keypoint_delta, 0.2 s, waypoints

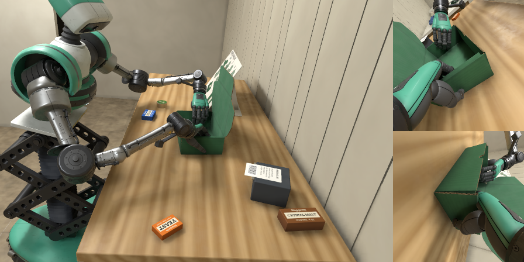R 76 564 988, 65 76 9, -13 0 99, 6, tips 16 41 123, 20 62 124, 4 62 124, -12 62 122, -27 62 109. L 39 563 1234, -4 99 -16, -9 15 98, 13, tips 15 -37 121, 20 -65 125, 4 -65 124, -13 -64 122, -28 -66 109. Base. Camera 589, 4 44 90, 100 -9 0

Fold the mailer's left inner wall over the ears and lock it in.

R499515497505496509506496496t501508497i500499499m500499499r500498499l500500500 L501503499502499486499502511t503484494i500513495m500507497r501504498l500500500 B500500500
